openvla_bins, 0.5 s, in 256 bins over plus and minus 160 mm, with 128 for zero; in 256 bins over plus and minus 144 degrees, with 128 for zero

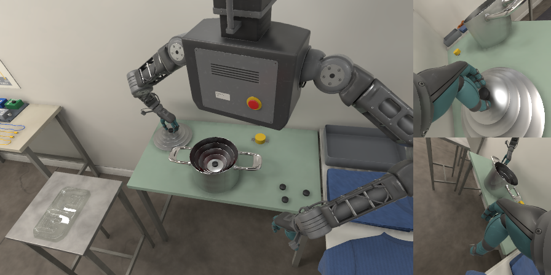R 279 354 958, 21 78 60, -52 -43 74, 79, tips 15 0 124, 21 93 125, 4 94 126, -12 94 122. L -217 -49 1634, 11 70 70, -91 -21 36, 42, tips 15 -18 124, 24 -75 125, 6 -75 125, -10 -39 63. Base. Camera 1171, -11 -70 -71

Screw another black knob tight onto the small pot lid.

128 128 128 128 128 128 209 128 128 128 128 128 128 128 128 128 128 128 128 129 127 128 122 88 88 109 128 128 128 128 128 128 128 128 128 128 128 129 128 128 128
